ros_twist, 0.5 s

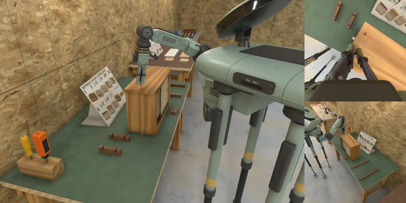R 604 172 338, 5 13 -99, 93 -37 0, 8. Base. Camera -295 719 731, 74 -51 -45, -58 -82 -2

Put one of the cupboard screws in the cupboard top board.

twist: {linear: {x: 0.000, y: -0.005, z: -0.016}, angular: {x: 0.04, y: 0.02, z: 0.00}}
gripper: {position: 0.000}
cmd_vel: {linear: {x: 0.000, y: 0.000}, angular: {z: 0.000}}
